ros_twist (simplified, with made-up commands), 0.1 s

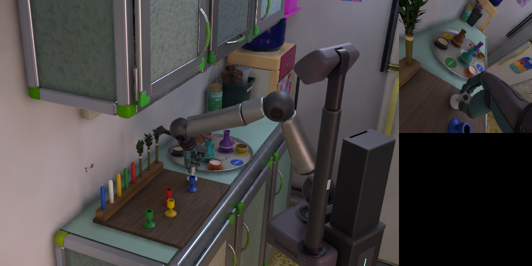R 480 236 74, 0 0 -100, 42 -91 0, 16, tips 15 30 124, 24 60 125, 6 61 125, -10 41 57, -21 40 52. Base. Camera -867 1236 976, 72 -55 -41, -60 -80 3

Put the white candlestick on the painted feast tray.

twist: {linear: {x: 0.134, y: -0.109, z: 0.075}, angular: {x: 0.00, y: 0.00, z: 0.00}}
gripper: {position: 0.001}
thumb: {thumb_x: 0.000, thumb_y: 0.000, thumb_z: 0.000}
index: {index_x: 0.000, index_y: 0.000, index_z: 0.000}
middle: {middle_x: 0.000, middle_y: 0.000, middle_z: 0.000}
ring: {ring_x: 0.000, ring_y: 0.000, ring_z: 0.000}
little: {little_x: 0.000, little_y: 0.000, little_z: 0.000}
cmd_vel: {linear: {x: 0.000, y: 0.000}, angular: {z: 0.00}}
